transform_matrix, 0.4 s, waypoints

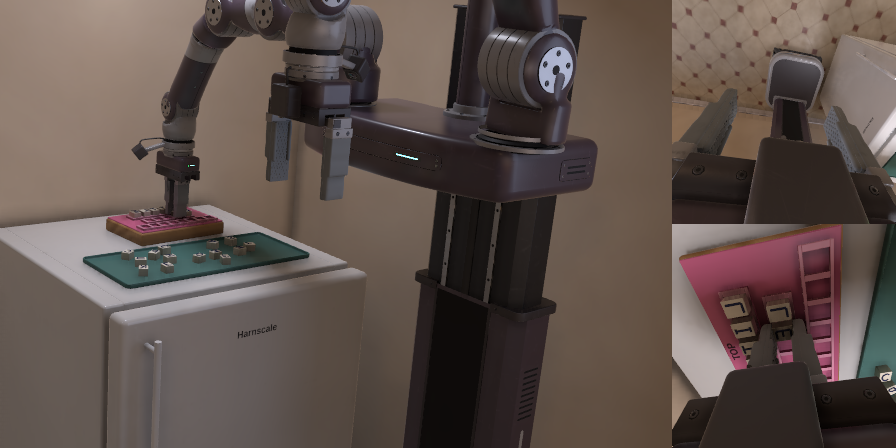R 60 -688 50, 0 -1 -100, -6 100 -1, 20. L 391 134 321, 0 0 -100, 0 -100 0, 94. Base. Camera 1075 960 554, -65 -72 -26, -76 65 8
right matrix: -0.998 -0.064 -0.003 0.060 -0.064 0.998 -0.006 -0.688 0.004 -0.006 -1.000 0.050; gripper: 0.020
left matrix: 1.000 0.000 -0.002 0.391 0.000 -1.000 0.001 0.134 -0.002 -0.001 -1.000 0.321; gripper: 0.094
base: 0.000 0.000 0.000

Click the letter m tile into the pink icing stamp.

right matrix: -0.998 -0.065 -0.004 0.061 -0.065 0.998 -0.006 -0.688 0.004 -0.005 -1.000 0.049; gripper: 0.035
left matrix: 1.000 0.000 -0.001 0.391 0.000 -1.000 0.000 0.134 -0.001 0.000 -1.000 0.321
